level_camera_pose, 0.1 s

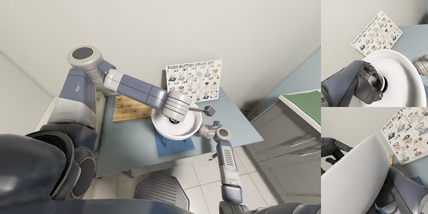R 77 523 286, -97 14 -20, -21 0 98, 13, tips 15 28 124, 15 67 125, 7 45 62, -10 43 56, -22 42 51. L 73 427 285, 0 100 0, -16 0 -99, 50, tips 15 -14 124, 24 -79 125, 6 -80 125, -10 -40 62, -21 -39 56. Base. Head 13 52. Camera 661, 0 79 62, 100 0 0
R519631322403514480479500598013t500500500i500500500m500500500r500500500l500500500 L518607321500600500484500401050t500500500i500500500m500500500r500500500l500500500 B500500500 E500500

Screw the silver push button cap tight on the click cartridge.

R519631322403514480479500598000t504535485i506465484 L518607321500600500443500418036t500491499i500503500m500504500r500500497l500499498
